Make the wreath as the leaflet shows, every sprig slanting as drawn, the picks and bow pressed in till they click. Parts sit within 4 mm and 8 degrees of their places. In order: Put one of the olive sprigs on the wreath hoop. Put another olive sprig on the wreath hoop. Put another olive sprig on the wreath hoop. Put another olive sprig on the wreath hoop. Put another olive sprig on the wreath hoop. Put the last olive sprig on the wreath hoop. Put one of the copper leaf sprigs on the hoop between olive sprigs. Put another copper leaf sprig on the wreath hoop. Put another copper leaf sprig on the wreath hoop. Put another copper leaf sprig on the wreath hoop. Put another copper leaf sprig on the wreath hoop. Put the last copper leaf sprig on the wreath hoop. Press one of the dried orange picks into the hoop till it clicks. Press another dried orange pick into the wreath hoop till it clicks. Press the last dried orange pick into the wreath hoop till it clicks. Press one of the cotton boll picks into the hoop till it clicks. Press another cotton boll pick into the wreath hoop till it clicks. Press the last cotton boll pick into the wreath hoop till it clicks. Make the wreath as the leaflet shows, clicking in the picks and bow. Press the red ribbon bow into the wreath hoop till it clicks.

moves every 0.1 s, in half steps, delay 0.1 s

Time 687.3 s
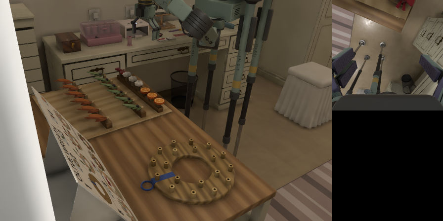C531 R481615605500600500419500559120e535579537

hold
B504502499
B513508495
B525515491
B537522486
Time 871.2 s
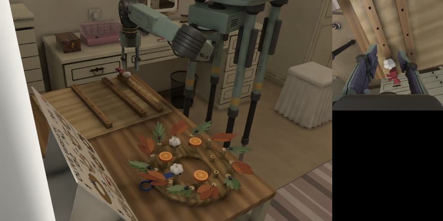C531 R466635566501600499404501471042e513583493

R481528544
R492514518
R497504503
R499500498501498502500
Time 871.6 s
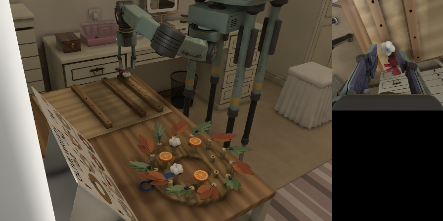C531 R463639575501600499404501471042e507583496

R499500498
hold
R500514500500500500505
R500536500
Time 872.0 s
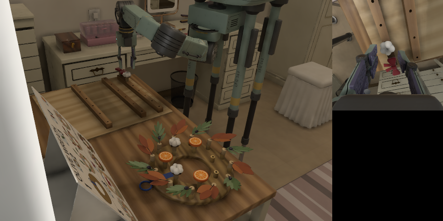C531 R462639574500600500405500470042e507583496

R500552500
R500552500
R500540500
R502526499
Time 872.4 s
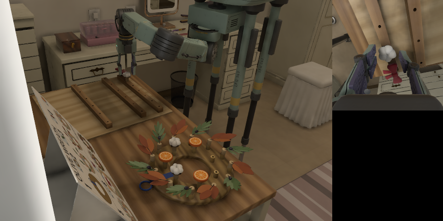C531 R462649574500600499405500470047e505587495

R502512499
R500504500
hold
hold
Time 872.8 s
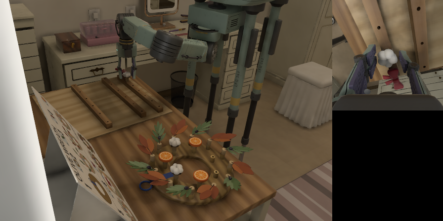C531 R463652574500600499405500470047e505588495

hold
R500500500500500500460
R500500500500500500460
R500500500500500500460
R500500500500500500460
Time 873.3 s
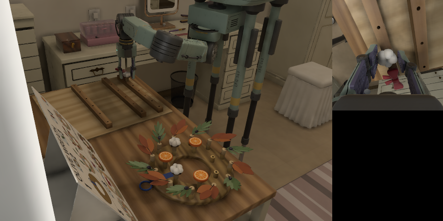C531 R463652574500600500405500470037e505588495

hold
hold
R500488500
R500468500
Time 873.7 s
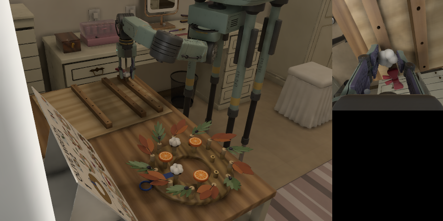C531 R463651574500600500405500470036e505587495

R500442500
R500422500
R509416485
R526422457
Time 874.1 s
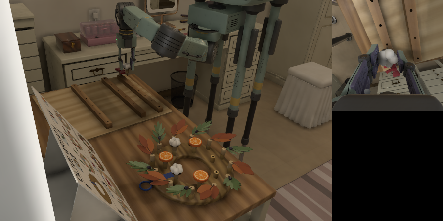C531 R463636574500600500405500470036e509582496

R543444424
R556472399502502499500
R565490383499504498500
R569498377499504498500e645536463
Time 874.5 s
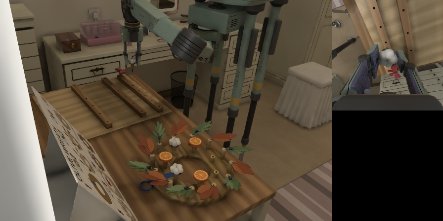C531 R474628554499600501404499472036e531587486

R568502381e659508487
R567502380497504499500e667492507
R569502379e657500520
R568500381499504498500e643500532
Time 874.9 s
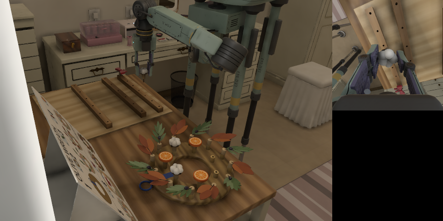C531 R488628529499600500403499474036e564589485

R569500379e634490547
R567500380499504498500e617492549
R569502377e599490552
R566502382497502499500e576500544
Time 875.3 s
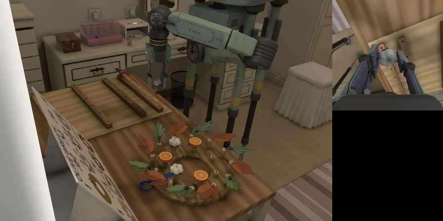C531 R502628504499600501403500477036e589588495

R566500382497502499500e564490545
R567500380497504499500e549498536
R567500380497504499500e534512521
R566502380497504499500e524496521
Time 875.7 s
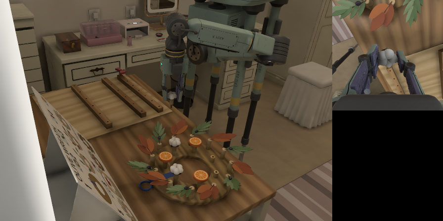C531 R516628479499600501402500479036e600589502

R566502380e516486517
R568500381497502499500e507498506
R569500377497504499500
R569502377497504499500
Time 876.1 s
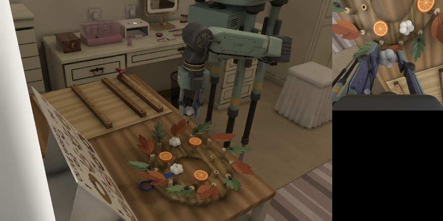C531 R530628454499600501402500481036e602589503

R567502380
R566504380497502499500
R560508393497504499500
R548518416
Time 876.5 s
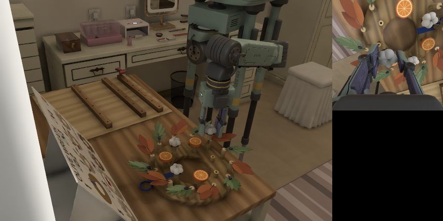C531 R543629430499600501401499483036e596592498

R530518447
R512512476
R501504493
hold
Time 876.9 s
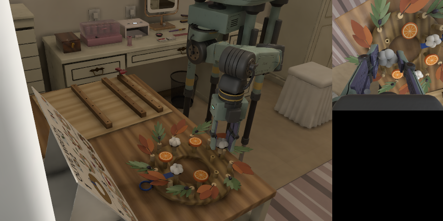C531 R547631423500600500401500484036e594593496

hold
R499538498
R499572498
R499574498500502500500
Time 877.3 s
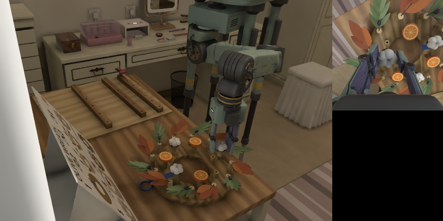C531 R547638422500600500401500484036e595597496

R499548498
R498528501500500500500
R498518501
R500512500
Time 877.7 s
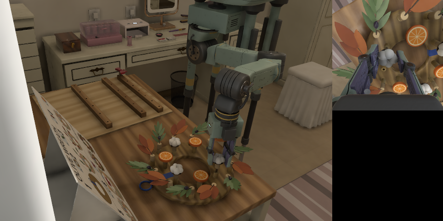C531 R547646422500600500401500484036e597600496

R500508500
hold
hold
hold
R500514500
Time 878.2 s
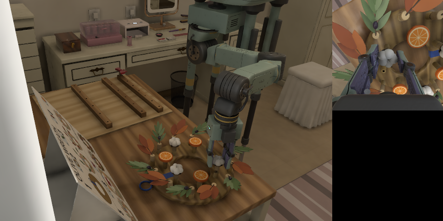C531 R547647422500600500401500484036e597601496

R500528500
R500530500
R500522500
R500520500
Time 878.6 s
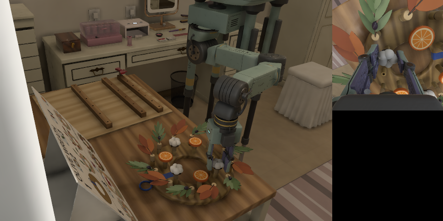C531 R547650422500600499401500484036e598603496

hold
R499510498
R499502498
R499498498
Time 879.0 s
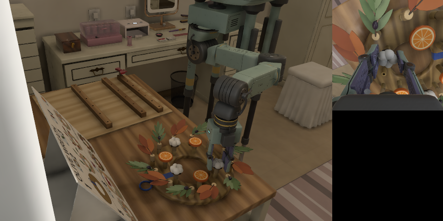C531 R547650423500600500401500484036e598603496

R499496498
R499494498
hold
hold
hold
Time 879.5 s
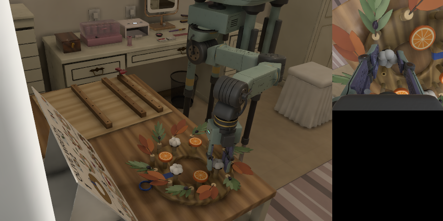C531 R547650422500600500401500485036e597602496

R500494500500500500510
R500496500500500500506
hold
R500500500501500502500
R500492500
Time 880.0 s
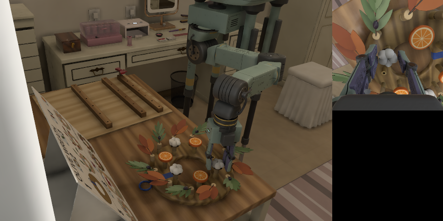C531 R547650422501600500401501485042e597602496

R500476500
R500446500
R500414500
R498418501
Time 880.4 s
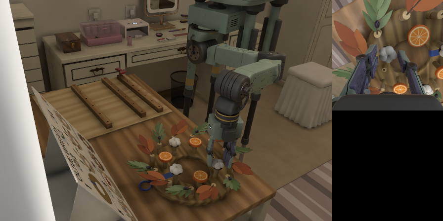C531 R547642422500600500401500485042e595597496

R499456503
hold
hold
hold
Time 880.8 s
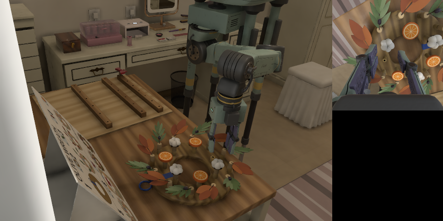C531 R547633422500600500401500485042e594594496

hold
R522500517500484500474
R547502537500466500500
R573506557500442500500
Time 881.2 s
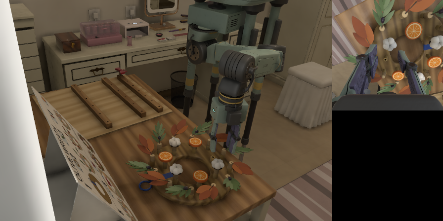C531 R552633426500600500404500473037e599594500

R582514568500428500500
R589520576500418500500
R589520576501416502500
R576518564501430502500
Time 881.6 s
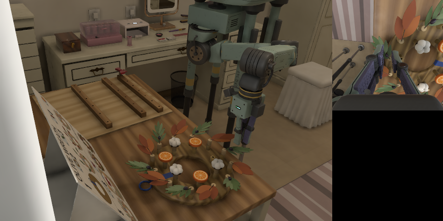C531 R569637441500600499433499426016e616594516

R556518546503448501500
R530512525502472499500
R510506509502490499500
hold
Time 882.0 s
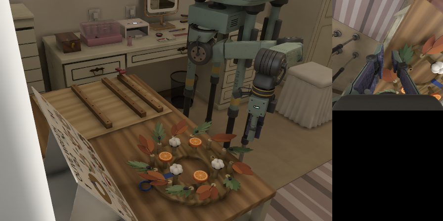C531 R577639447500600499452499412016e622595524

hold
R499526498
R500548500
R498548501
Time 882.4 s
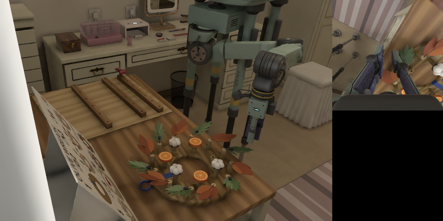C531 R577645447500600500452500412016e622597524

R499528498
R496512495
R494504491
R495500489
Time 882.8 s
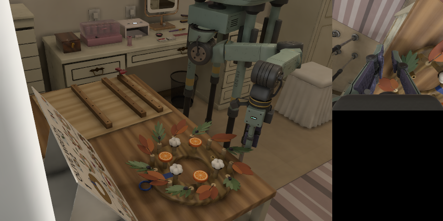C531 R576648446500600500452500412016e622599523

R495498489
R496498491
R496500495
hold
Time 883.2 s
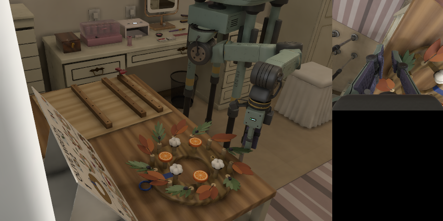C531 R575648444500600500452500412016e621599521

R500500500
R504500505
R506498509
R504486509
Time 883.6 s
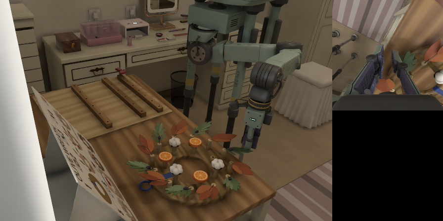C531 R576648445500600500452500412016e622599522

R502468504
R500440500
R499424498
R500446500
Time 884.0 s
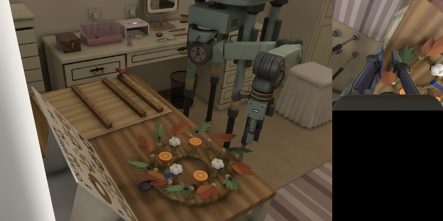C531 R576637446500600500452500412016e621594522

R500478500
hold
hold
hold
hold
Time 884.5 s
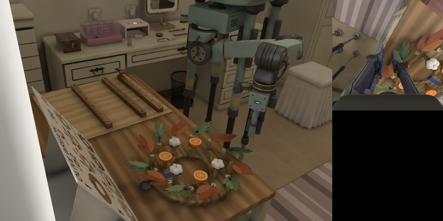C531 R576634446500600500452500412016e620592522

R482500518500486500500
R458500539500470500500
R434500561500452500500
R422502573500438500500
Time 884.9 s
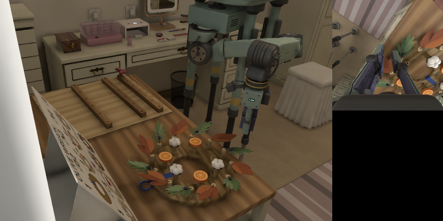C531 R568634453500600500470500404016e621590524

R416510580500430500500e498462522
R415514582501428502500
R415514582501428502500e494484500
R416510580501430502500e491496489
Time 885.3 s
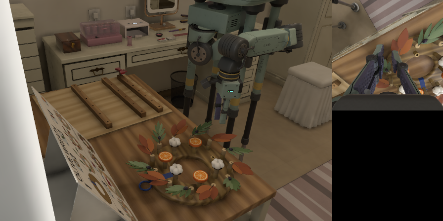C531 R550637470501600499522499402016e620583527

R430512565501442502500e494512479
R448516547501456502500e494516479
R473512524501476502500e497510488
hold
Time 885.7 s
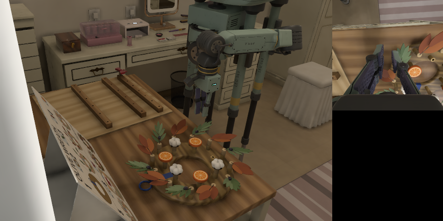C531 R539640480500600499552499414016e618585524

hold
R500500500
R500504500
R500526500
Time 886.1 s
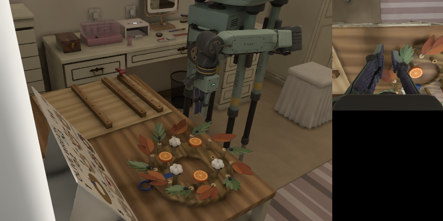C531 R539640481500600500552500415016e618585524

R498546501
R498544501
R499526498
R504512494500498500500
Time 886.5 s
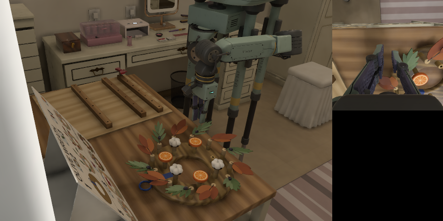C531 R539648480500600500552500415016e619588523

R505504491
R505500491
R505498491
R506500493
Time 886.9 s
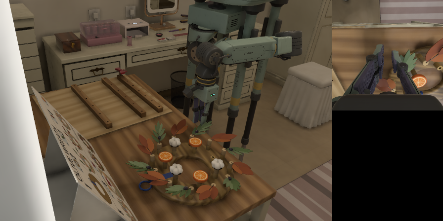C531 R540648479500600500553500415016e619589523

R504500494
hold
R500500500
R498500505
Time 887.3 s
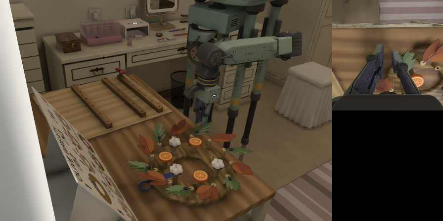C531 R541648478500600500553500415016e619589523

R495498509
R494486507
R497468503
R500440500
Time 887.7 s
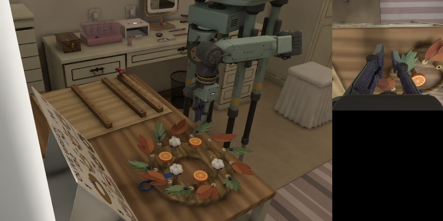C531 R540643479500600500553500415016e619587523

R502426499
R500446500
R500482500
R500498500
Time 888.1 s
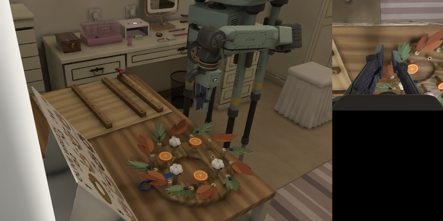C531 R540634479500600500553500415016e618583524

hold
R495500498500498500500
R475500491500488500500
R448500484500472500500e466498453
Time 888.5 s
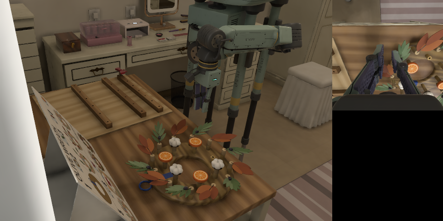C531 R538634479500600500556500417016e616582523

R417502476500452500500e443498428
R395504470500438500500e424508410
R387510466500430500500e411500413
R387516466498428501500e408512419
